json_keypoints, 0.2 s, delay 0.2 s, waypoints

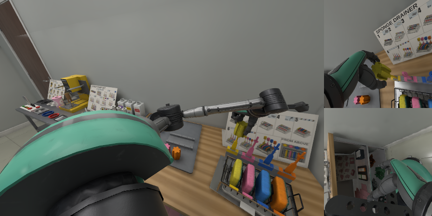R 73 -222 701, 55 83 -9, 57 -45 -69, 96, tips 15 -12 123, 21 106 124, 4 106 125, -13 107 122, -28 104 102. L 580 279 1074, 4 4 -100, -61 -79 -6, 64, tips 15 -6 124, 24 -86 125, 6 -85 125, -10 -40 61, -22 -40 55. Base. Head 63 28. Camera 61 81 1419, 38 79 -49, 89 -45 -4
{"right": {"points": [7.5, -321.8, 711.4, 40.5, -196.1, 741.1, 106.3, -248.0, 661.0], "thumb": [15.0, -12.1, 123.0], "index": [21.1, 105.7, 124.2], "middle": [4.0, 106.4, 125.3], "ring": [-12.5, 106.7, 121.6], "little": [-28.2, 104.4, 102.2]}, "left": {"points": [575.4, 273.6, 1193.7, 554.3, 245.4, 1071.5, 605.5, 312.4, 1076.3], "thumb": [15.5, -6.0, 124.1], "index": [23.8, -85.7, 125.2], "middle": [6.2, -85.3, 125.2], "ring": [-9.8, -40.1, 60.7], "little": [-21.9, -40.1, 54.9]}, "base": [0.0, 0.0, 0.000], "head": [1.099, 0.488]}

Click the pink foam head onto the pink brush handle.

{"right": {"points": [8.2, -322.5, 711.3, 39.9, -196.5, 741.1, 106.4, -247.7, 661.0], "thumb": [14.9, -12.0, 123.1], "index": [21.1, 105.6, 124.3], "middle": [3.9, 106.3, 125.3], "ring": [-12.6, 106.7, 121.6], "little": [-28.2, 104.3, 102.2]}, "left": {"points": [575.4, 273.3, 1202.4, 554.3, 245.2, 1080.0, 605.9, 312.8, 1085.3], "thumb": [15.6, -7.1, 124.1], "index": [23.7, -86.8, 125.1], "middle": [6.5, -86.5, 125.1], "ring": [-9.8, -40.1, 64.3], "little": [-21.2, -39.1, 59.9]}, "base": [0.5, -0.1, 0.001], "head": [1.096, 0.488]}
